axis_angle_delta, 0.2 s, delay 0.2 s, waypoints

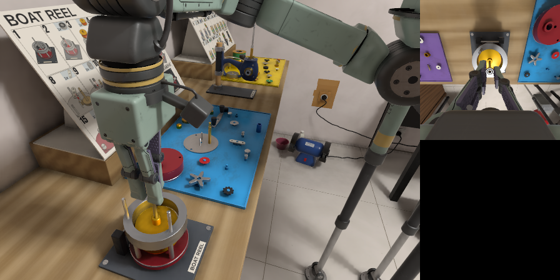R 682 262 144, 0 0 -100, -25 -97 0, 14. Camera 586 512 387, 5 -84 -55, -100 -6 1

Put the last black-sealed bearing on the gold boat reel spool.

position: 0.1 -0.1 -0.5; rotation: -0.21 0.25 -0.95 0.5; gripper: 0.0
